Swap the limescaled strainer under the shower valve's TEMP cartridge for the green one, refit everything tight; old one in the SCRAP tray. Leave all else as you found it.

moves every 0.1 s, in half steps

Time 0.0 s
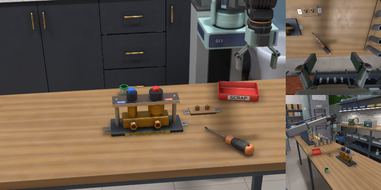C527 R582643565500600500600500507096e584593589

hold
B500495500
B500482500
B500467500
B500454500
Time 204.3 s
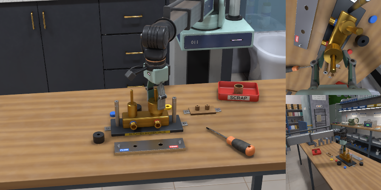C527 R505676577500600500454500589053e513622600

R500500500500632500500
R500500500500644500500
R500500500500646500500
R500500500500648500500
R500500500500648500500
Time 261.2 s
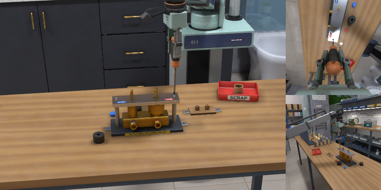C527 R520632579500600500479500598030e526583601

R502504500500642500500
R502504500500644500500
R502504500500644500500
R502504500500644500500
R502504500500644500500
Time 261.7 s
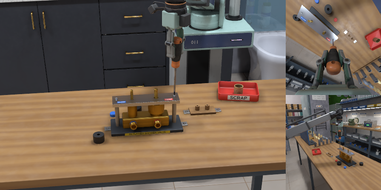C527 R521632579500600499575500566030e527583602

R500504498500644500500
R500504498502644500500
R500504498502644500500
R500504500500644500500
R500504500500644500500
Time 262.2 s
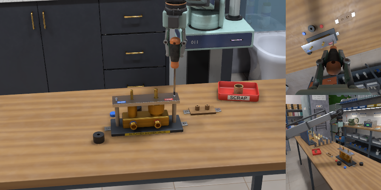C527 R521632578500600500594500466030e527583601

R500504500500644500500
R500504498502644500500
R500504498502644500500
R500504500500644500500
R500504500500644500500
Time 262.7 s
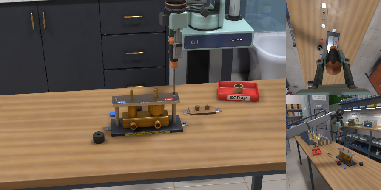C527 R521632578499600500515500401030e527583601

R500504500500644498500
R500504500500644498500
R500504500500644498500
R500504500500636500500
R500500500500596500500
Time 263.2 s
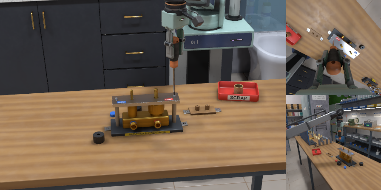C527 R520632578499600500421500439030e527583601

R500494500500542500500
R500494500500470498500
R502494500500412498500
R502498500500376500500
R502498500500364500500
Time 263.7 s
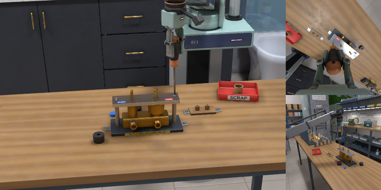C527 R520631578500600500436500423030e526583601

R502498500500360500500
R500500500500358500500
R500500500500358500500
R500500502500358500500
R502500502500358500500
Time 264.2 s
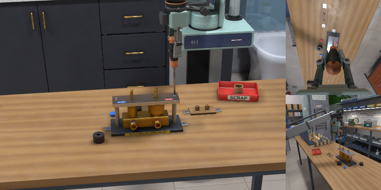C527 R521631578500600500537500407030e527582601

R502500502500358500500
R500500502500360500500
R500500500500360500500
R500498502500358500500
R500498500500358502500
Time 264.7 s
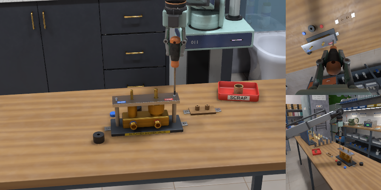C527 R521631578500600500597500477030e527583601

R498498502500358502500
R498500500500358500500
R498500500500358500500
R498500500500358500500
R498500500500358500500
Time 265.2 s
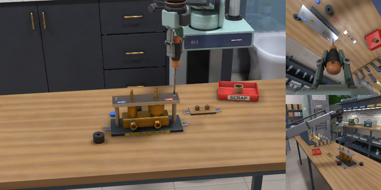C527 R520631578500600500558500581030e527582601

R498500500500358500500
R500500500500360500500
R500500500500368500500
R500504500500406500500
R500510500500450500500
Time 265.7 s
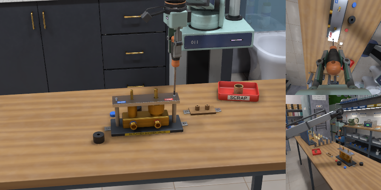C527 R520631578500600500464500593030e526583601

hold
hold
hold
R500504500500548500500
R500504500500596500500
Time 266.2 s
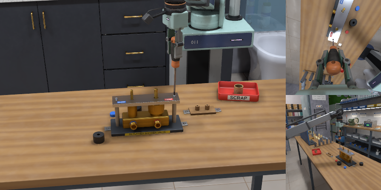C527 R520632578500600500458500591030e526583601

R500504500500632500500
R500504500500642500500
R500504500500644500500
R502504500500644500500
R502504500500644500500
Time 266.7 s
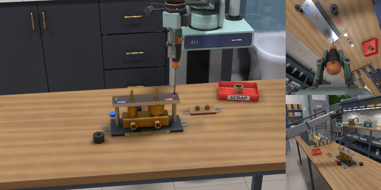C527 R521632579500600500559500581030e526583602

R502504500500644500500
R500504498500644500500
R500504498502644500500
R500504498502644500500
R500504498500644500500
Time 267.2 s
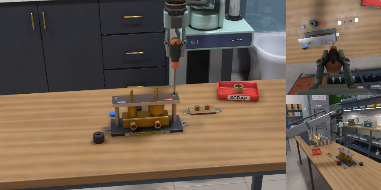C527 R521632578500600500599500487030e527583601

R500504500500644500500
R500504500500644500500
R500504498500644500500
R500504498500644500500
R500504498500644498500
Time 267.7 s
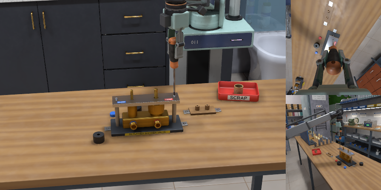C527 R521632578499600500536500407030e527583601

R500504500500644498500
R500504500500644498500
R500504500500644500500
R500504500500644500500
R500504500500636498500
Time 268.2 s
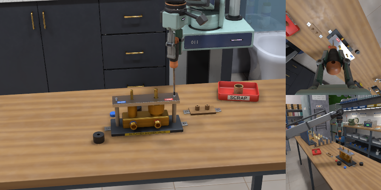C527 R520632578499600500435500424030e527583601

R500500500500596498500
R500494500500544498500
R502494500500472500500
R502494500500412500500
R502496500500376500500
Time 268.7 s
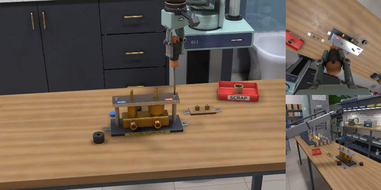C527 R520631578500600500422500437030e527583601

R500498500500362500500
R500498500500360500500
R500500500500358500500
R502500500500358500500
R502500502500358500500
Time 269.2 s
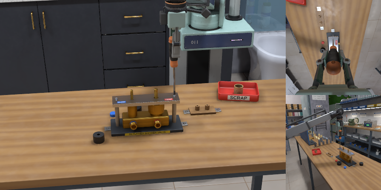C527 R521631578500600500516500401030e527583601

R502500502500360500500
R500500502500360500500
R500500500500358500500
R500500500500358500500
R500500502500358502500
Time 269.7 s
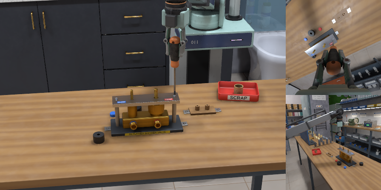C527 R521631578500600500594500467030e527583601

R498500502500358502500
R498500502500358502500
R498498500500358500500
R498498500500358500500
R500498500500360500500
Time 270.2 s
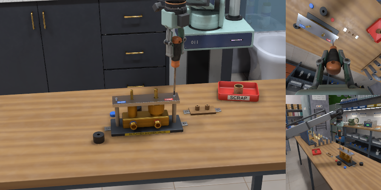C527 R520631578500600500574500567030e527583601

R500500500500360500500
R500500500500358500500
R498500500500358500500
R498500500500366500500
R498506500500406500500
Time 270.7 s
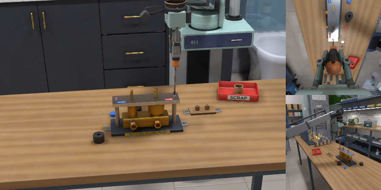C527 R520631578500600500478500598030e526583601

R500510500
R500510500500484500500
hold
hold
hold
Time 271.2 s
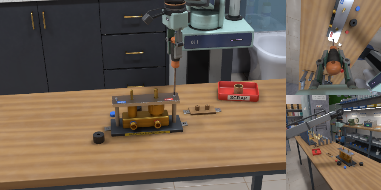C527 R520632578500600500457500590030e526583601

R500504500500548500500
R500504500500596500500
R502504500500632500500
R502504500500642500500
R502504500500644500500
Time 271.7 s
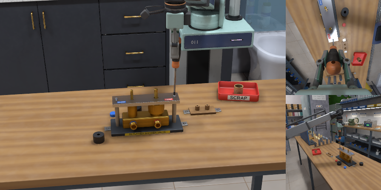C527 R520632579500600500521500598030e526583601

R502504500500644500500
R502504500500644500500
R502504500500644500500
R500504498502644500500
R500504498502644500500
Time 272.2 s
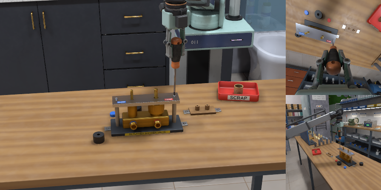C527 R521632578500600499596501529030e527583602

R500504498502644500500
R500504500500644500500
R500504500500644500500
R500504500500644500500
R500504498500644500500
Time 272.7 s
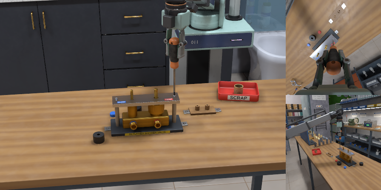C527 R521632578500600500571500430030e527583601

R500504498500644500500
R500504498500644498500
R500504498500644498500
R500504500500644498500
R500504500500644500500
